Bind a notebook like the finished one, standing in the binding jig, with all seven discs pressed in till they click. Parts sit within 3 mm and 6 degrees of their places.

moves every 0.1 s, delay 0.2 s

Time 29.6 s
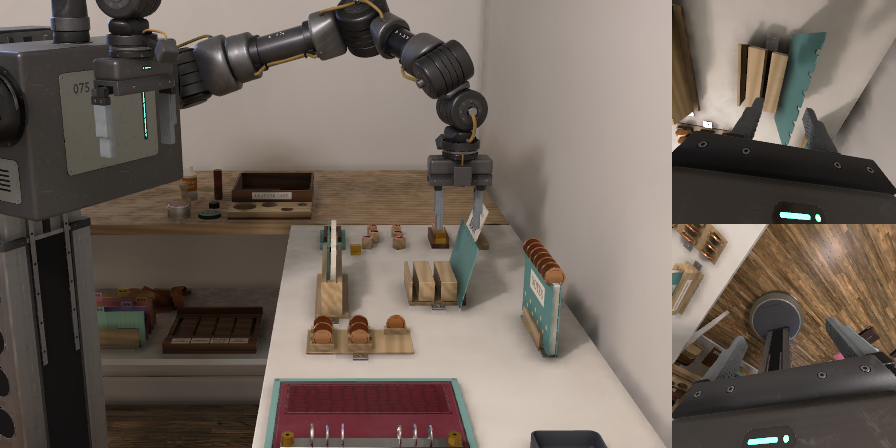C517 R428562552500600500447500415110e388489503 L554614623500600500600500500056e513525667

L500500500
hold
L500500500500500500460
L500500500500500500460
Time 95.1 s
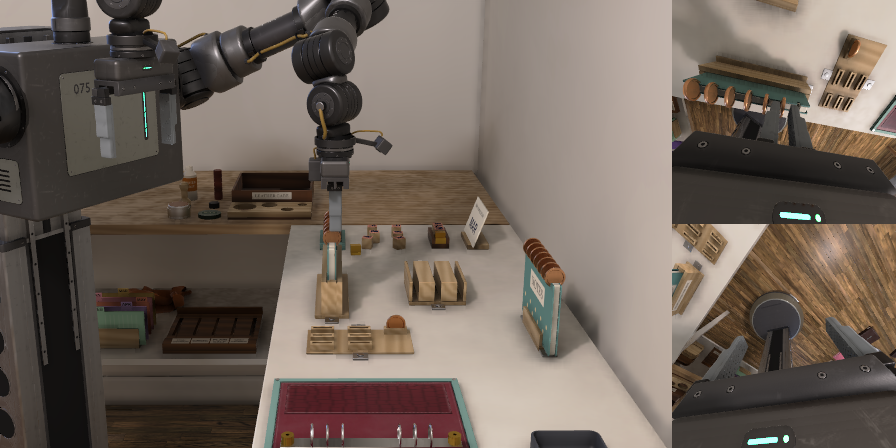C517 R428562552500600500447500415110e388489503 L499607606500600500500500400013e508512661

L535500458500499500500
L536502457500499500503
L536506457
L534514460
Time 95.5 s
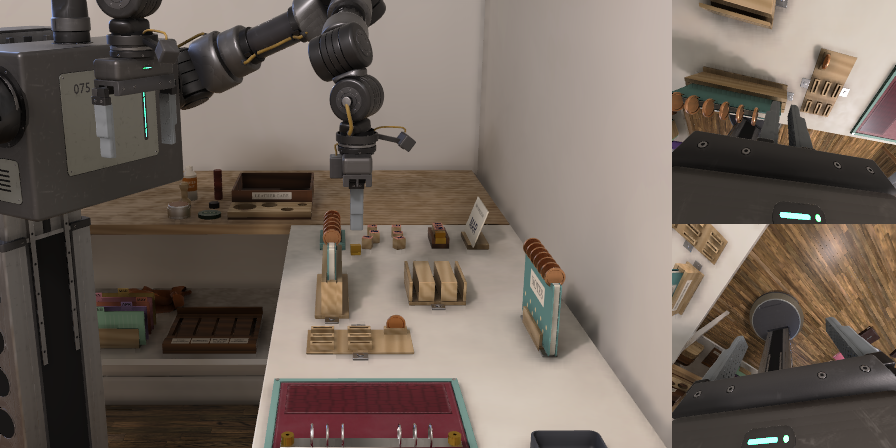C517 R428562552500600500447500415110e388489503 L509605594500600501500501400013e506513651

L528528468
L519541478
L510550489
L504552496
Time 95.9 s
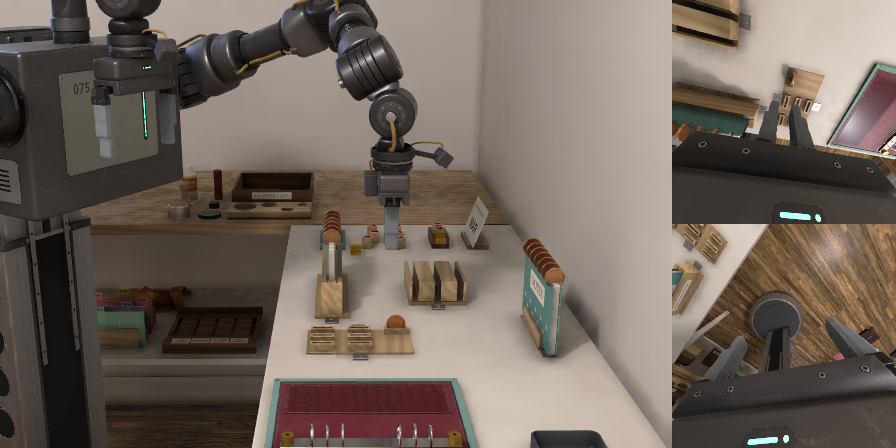C517 R428562551500600500447500415110e388489503 L522610579500600501501501400016e501521634

L501544500
L500530501
L500515500
hold
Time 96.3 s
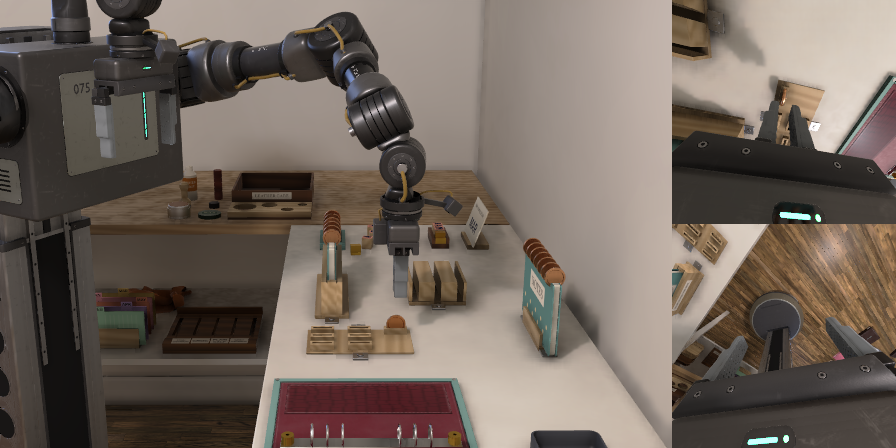C517 R428562552500600500447500415110e388489503 L525629576500600501501501400016e502534628

L500500500
hold
hold
hold
L499507500
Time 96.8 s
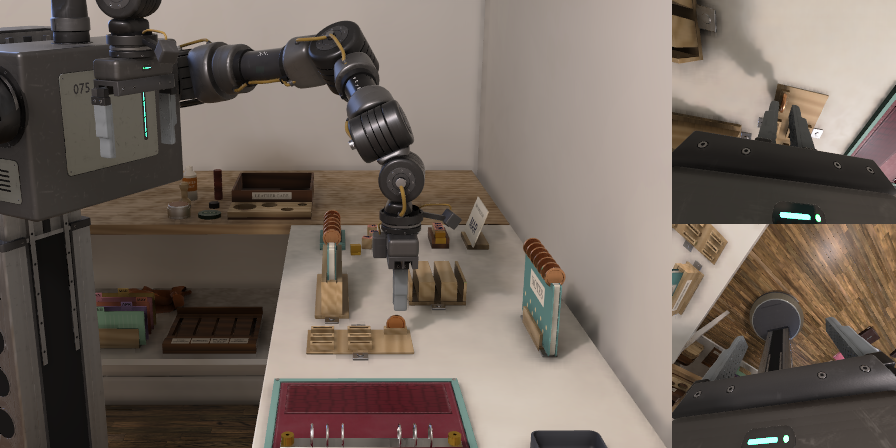C517 R428562552500600500447500415110e388489503 L525632576500600501501501400016e502537628

L499515501
L499519501
L500516500
L500510500
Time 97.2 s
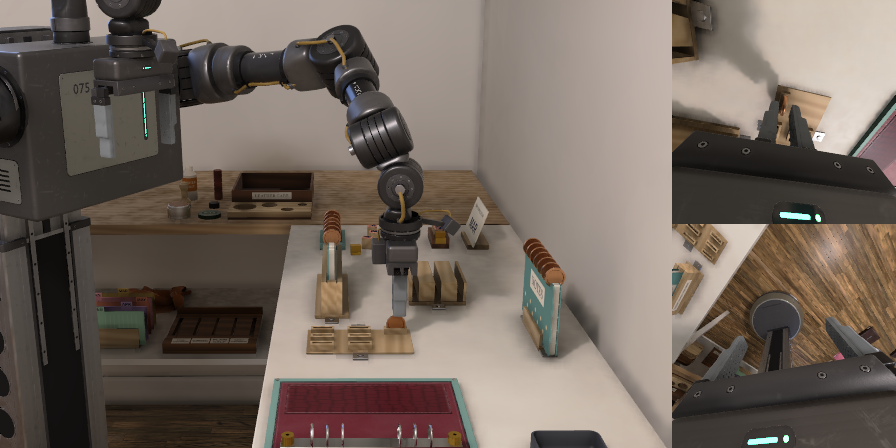C517 R428562552500600500447500415110e388489503 L525636576500600501501501400016e502538628

L500506500
hold
L500501500
hold
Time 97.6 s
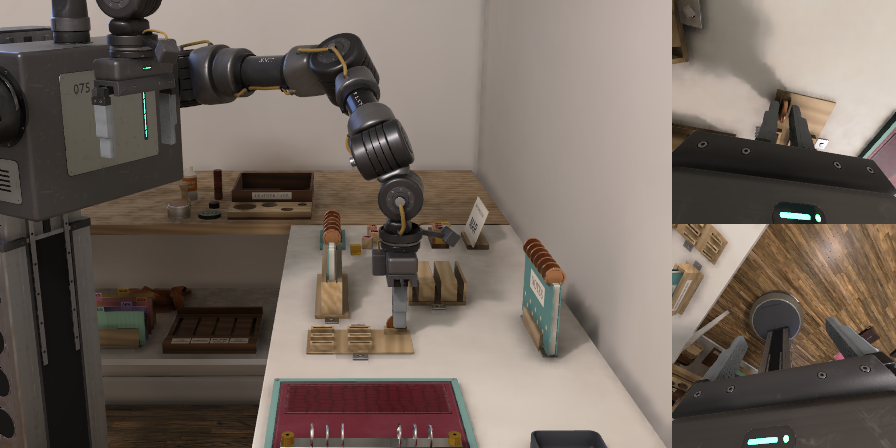C517 R428562552500600500447500415110e388489503 L525640576500600501501501400016e502542627

L500500500499500500484
hold
hold
hold
hold
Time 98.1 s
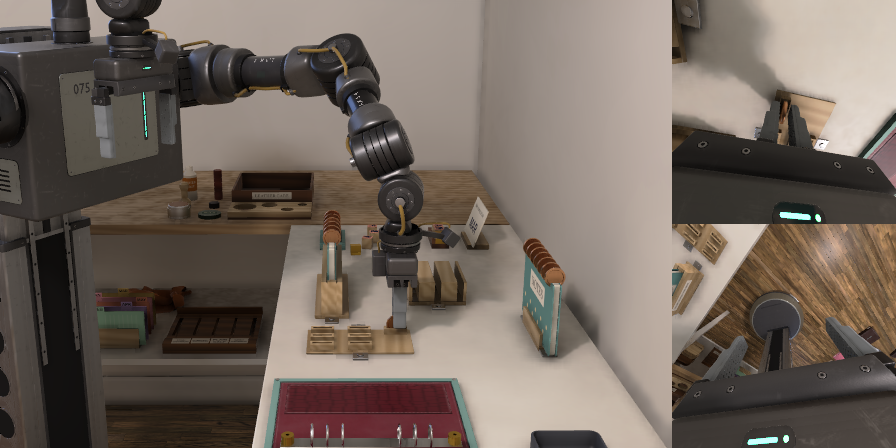C517 R428562551500600500447500415110e388489503 L525640576500600500501500400014e503542628

hold
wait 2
L500486500
L500470500
L500452500
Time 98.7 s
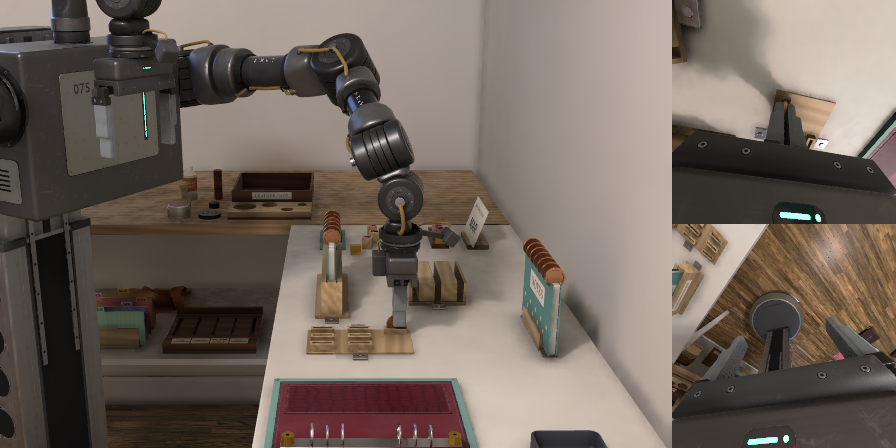C517 R428562552500600500447500415110e388489503 L525640576500600500501500400003e503542628

L498445501
L497439503
L492443507
L483455517
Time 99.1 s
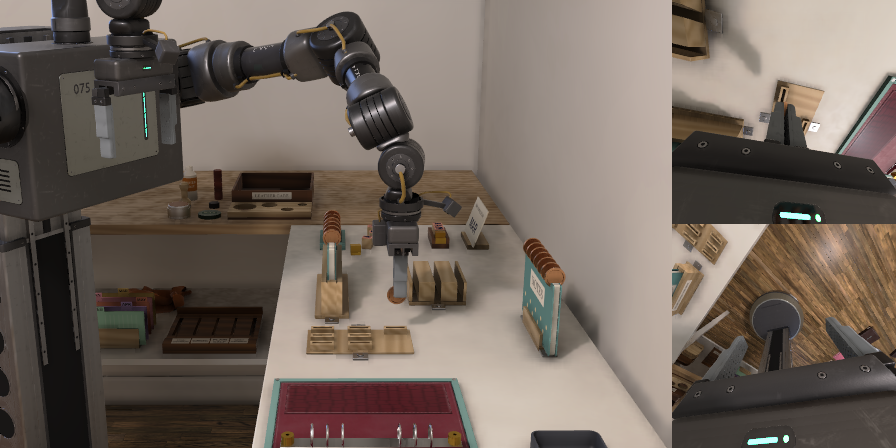C517 R428562552500600500447500415110e388489503 L525624576501600499501499400003e502531630

L472471526
L463486535
L458496540
L458502539e509490535
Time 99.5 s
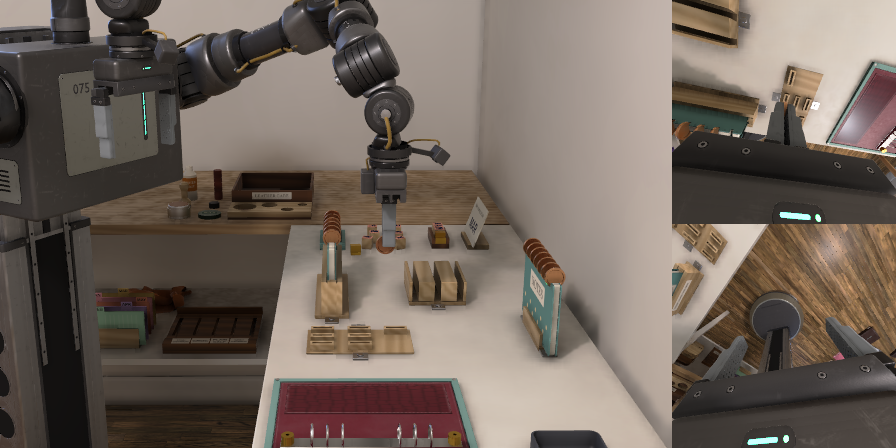C517 R428562551500600500447500415110e388489503 L519606581501600499501499400003e502517639

L461504535501500501500
L472506525
L482510516
L492509507
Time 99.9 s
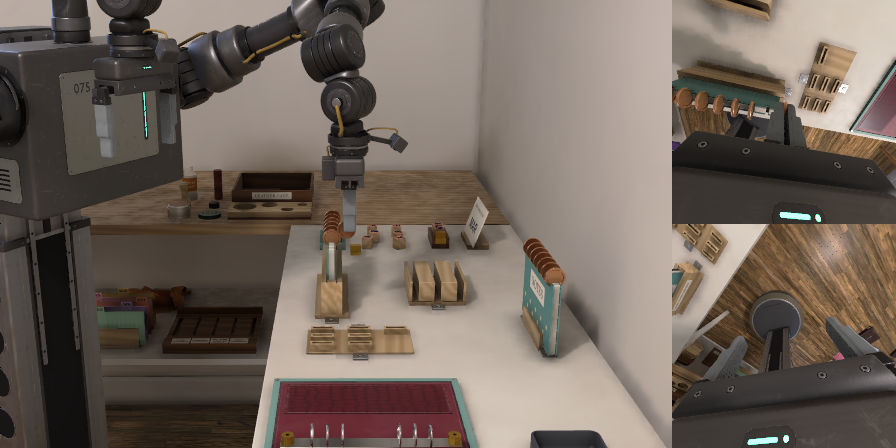C517 R428562552500600500447500415110e388489503 L503605596501600500501500400003e506512653

hold
hold
hold
hold
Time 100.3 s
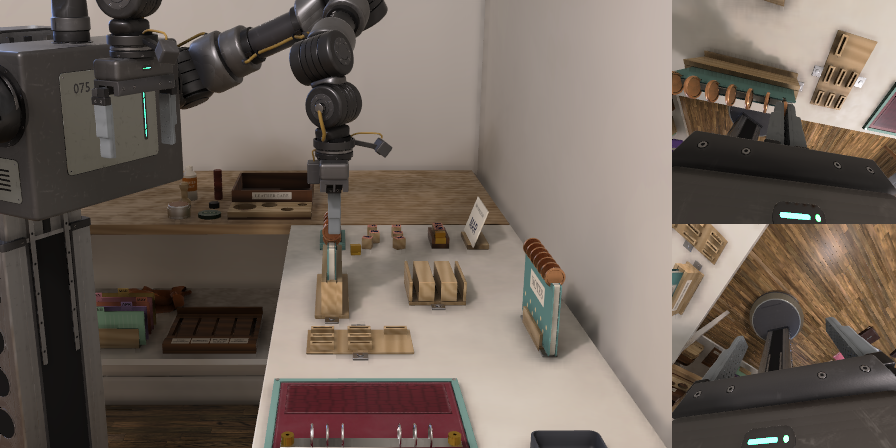C517 R428562552500600500447500415110e388489503 L498608600500600500501500400003e507513656

L500502500
L500504500
L500507500
L500508500
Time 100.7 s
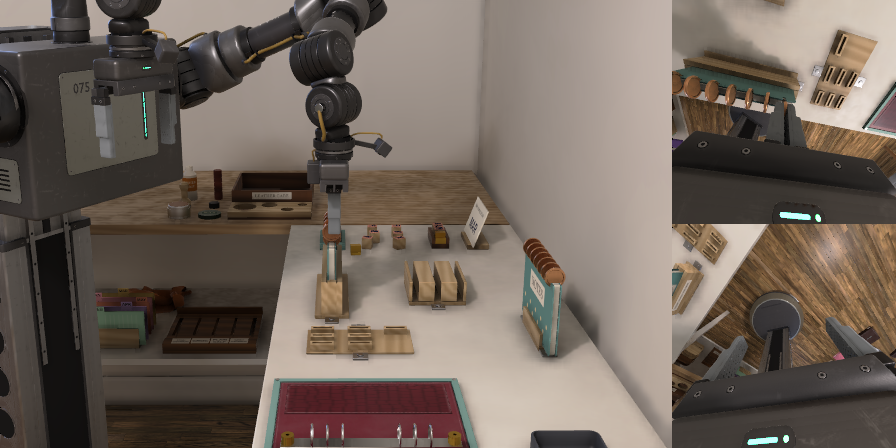C517 R428562552500600500447500415110e388489503 L498608600500600500501500400003e507513655

L500509500
L500509501
L500508500
L500506500
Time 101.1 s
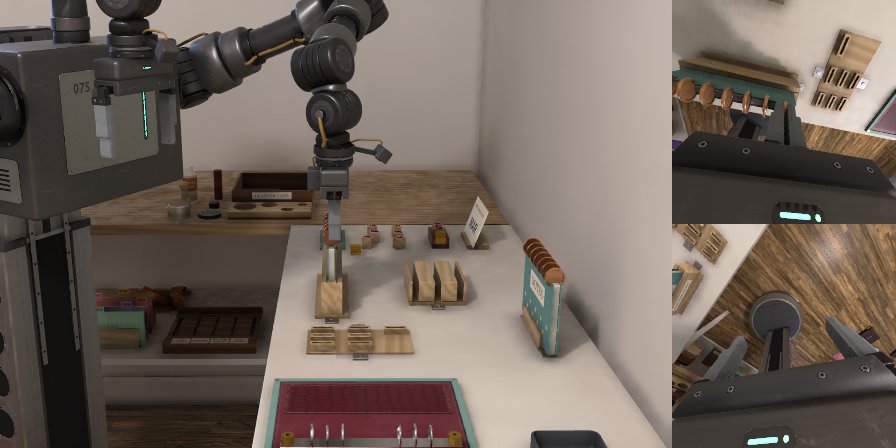C517 R428562552500600500447500415110e388489503 L498611600500600500501500400003e508515655

L500505500
L500504500
L500501500
L500498500
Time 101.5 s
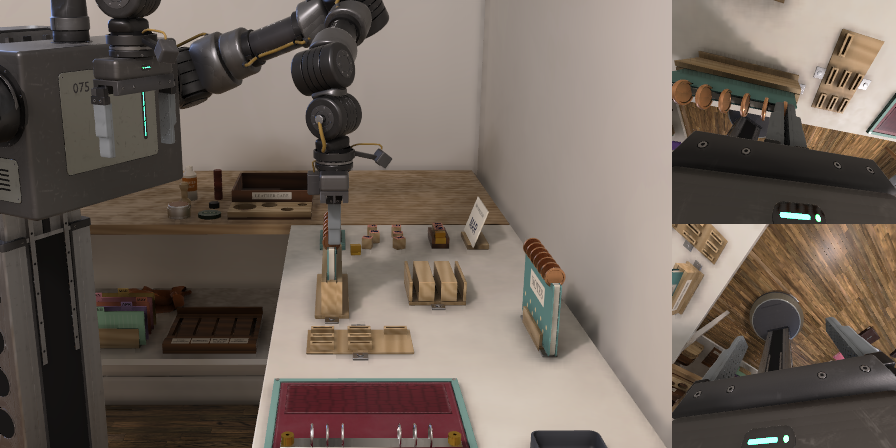C517 R428562552500600500447500415110e388489503 L498613600500600500501500400003e508516654

L500497500
L500496500
hold
hold
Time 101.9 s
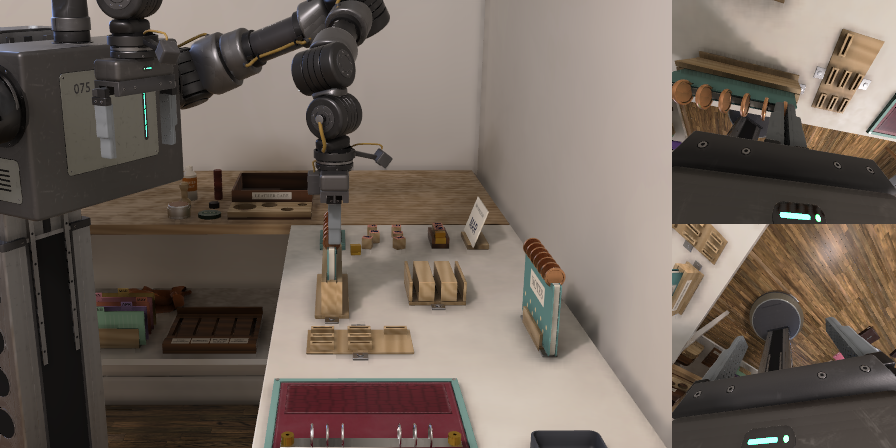C517 R428562552500600500447500415110e388489503 L498613600500600500501500400003e508516655

hold
hold
hold
hold
hold
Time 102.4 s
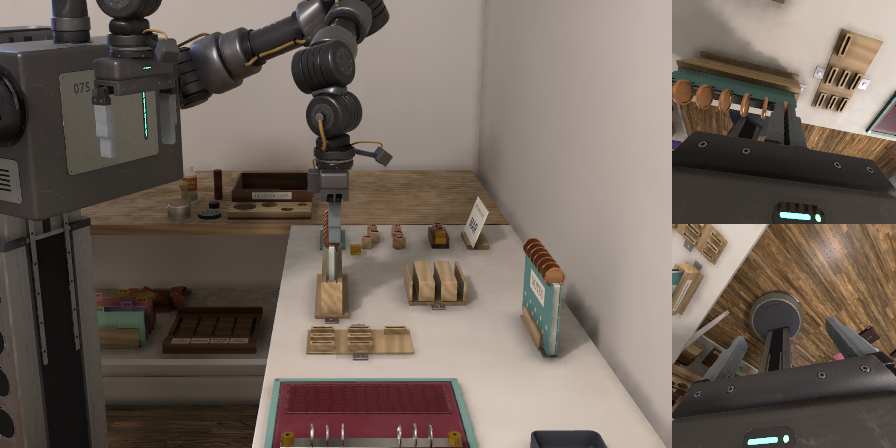C517 R428562552500600500447500415110e388489503 L498612600500600500501500400003e508516655

L499503500
L499507500
hold
L500504500500500500510
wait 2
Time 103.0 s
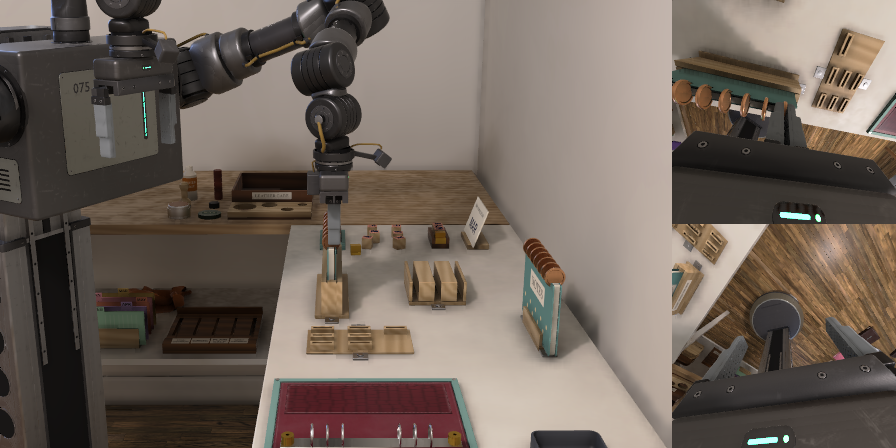C517 R428562552500600500447500415110e388489503 L498613600500600500501500400003e508516655

hold
hold
hold
hold
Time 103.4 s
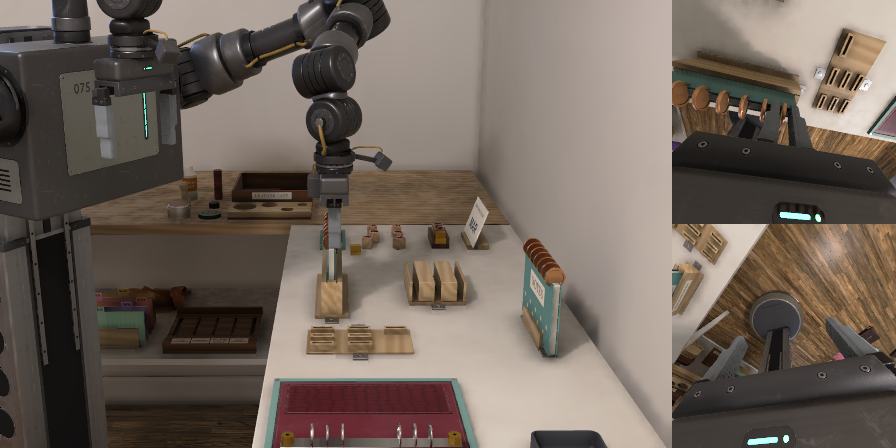C517 R428562551500600500447500415110e388489503 L498614600500600500501500400013e508517654

L500491500
L500480500500500500515
L500466500
L500459500500500500537
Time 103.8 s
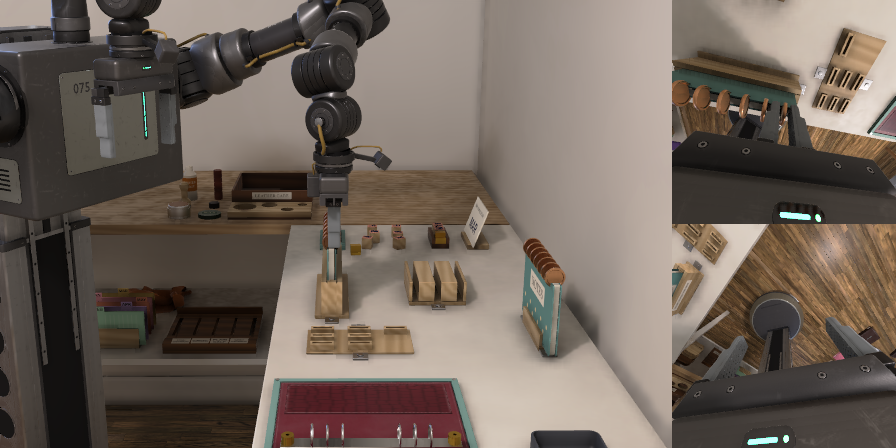C517 R428562552500600500447500415110e388489503 L498613600500600500501500400013e508517655

L500456500
L500460500500500500521
L500470500e489479506
L500479500
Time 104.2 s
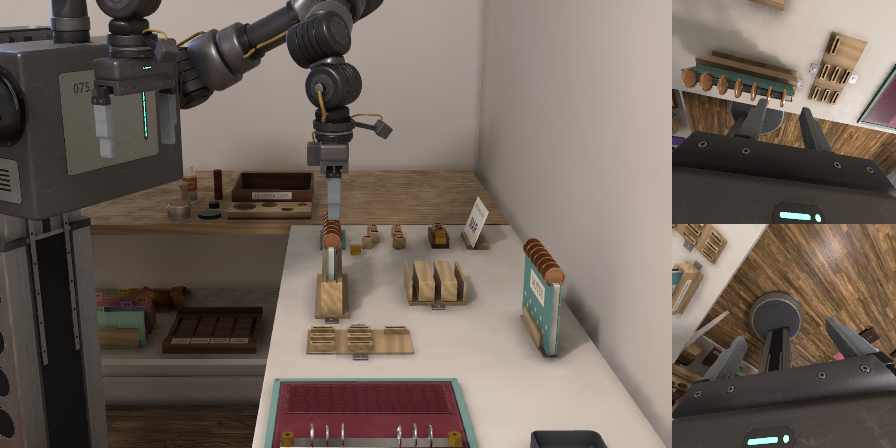C517 R428562552500600500447500415110e388489503 L498600600500600500501500400046e505507658

L500489500
hold
hold
hold
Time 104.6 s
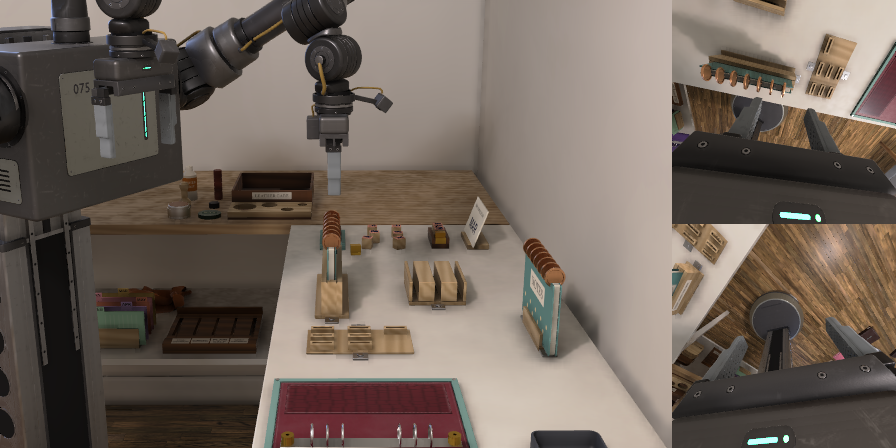C517 R428562552500600500447500415110e388489503 L498589600500600500501500400060e501501660

hold
hold
hold
hold
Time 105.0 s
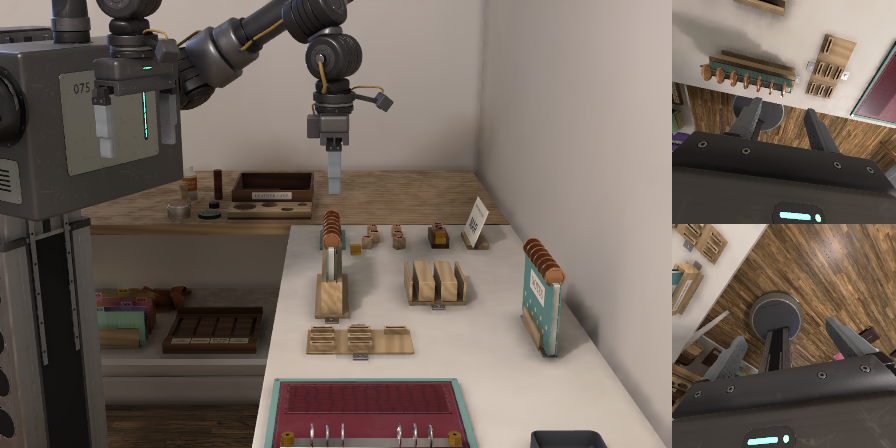C517 R428562552500600500447500415110e388489503 L498589600500600500501500400060e501501660

hold
hold
hold
hold
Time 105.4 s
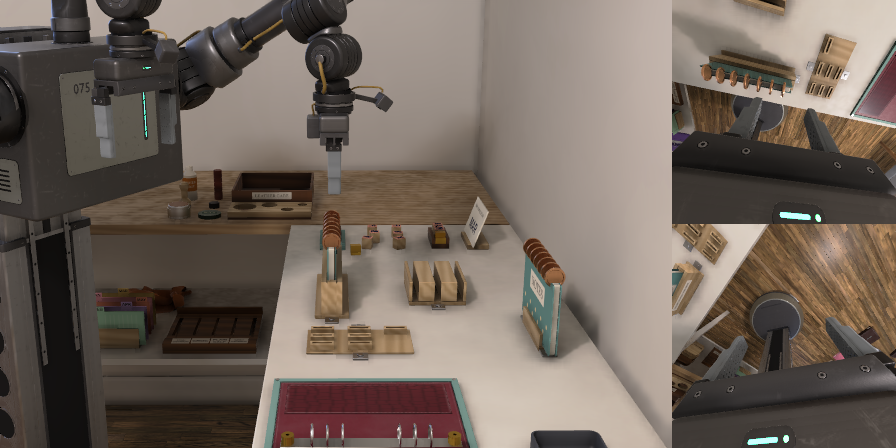C517 R428562552500600500447500415110e388489503 L498589600500600500501500400060e501501660

done
